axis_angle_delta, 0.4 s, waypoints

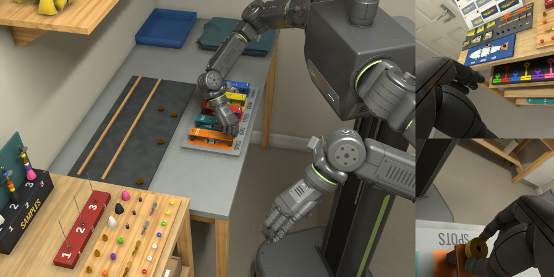R 309 -249 888, 1 1 -100, -40 92 1, 12, tips 13 21 105, 13 57 105, 5 36 62, -8 33 55, -18 32 50. L 382 390 1206, 0 0 -100, -99 -17 0, 81, tips 13 10 103, 18 -89 104, 3 -90 105, -11 -90 102, -24 -88 86. Base. Camera 668 915 1963, -17 -72 -67, -97 25 -2

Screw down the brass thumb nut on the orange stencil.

right position: -0.1 -0.1 -0.1; rotation: -0.01 0.01 -1.00 37.8; gripper: 0.0; thumb: 0.0 1.2 -0.4; index: 0.1 -1.1 -0.3; middle: 0.0 0.0 -0.2; ring: 0.0 0.0 -0.2; little: 0.0 0.0 -0.2
left position: -0.1 0.0 0.1; rotation: 0.68 -0.74 0.03 0.1
base: 0.0 0.0 0.0
